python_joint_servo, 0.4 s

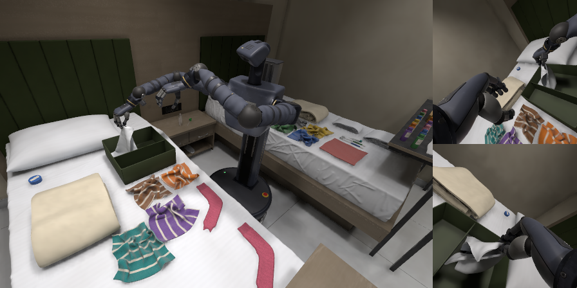R joints 65 90 -70 95 71 -41 27, 533 -564 815, 16 -3 -99, 96 -21 17, 0, tips 13 40 124, 22 51 126, 2 50 128, -13 47 122, -28 49 110. L joints 101 -7 -69 89 59 -79 55, 456 -237 1032, 19 -17 -97, -72 65 -25, 43, tips 15 -18 124, 21 -75 126, 4 -76 125, -13 -76 122, -27 -78 110. Torso joints 519. Base. Camera 1055 478 1437, -68 -47 -56, -60 79 7
right.servo_j([1.129, 1.579, -1.221, 1.663, 1.231, -0.714, 0.468])
right.gripper.move(0.000)
right.move_thumb(0.013, 0.040, 0.124)
right.move_index(0.022, 0.051, 0.126)
right.move_middle(0.002, 0.050, 0.128)
right.move_ring(-0.013, 0.047, 0.122)
right.move_little(-0.028, 0.049, 0.110)
left.servo_j([1.761, -0.122, -1.207, 1.562, 1.023, -1.380, 0.956])
left.gripper.move(0.043)
left.move_thumb(0.015, -0.018, 0.124)
left.move_index(0.021, -0.075, 0.126)
left.move_middle(0.004, -0.076, 0.125)
left.move_ring(-0.013, -0.076, 0.122)
left.move_little(-0.027, -0.078, 0.110)
torso.move(0.519)
base.move(0.000, 0.000, 0.000)

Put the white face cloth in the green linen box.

right.servo_j([1.076, 1.642, -1.264, 1.736, 1.219, -0.663, 0.518])
right.move_thumb(0.021, 0.080, 0.101)
right.move_index(0.018, 0.026, 0.113)
right.move_middle(0.006, 0.035, 0.119)
right.move_little(-0.028, 0.050, 0.110)
left.move_little(-0.028, -0.077, 0.109)
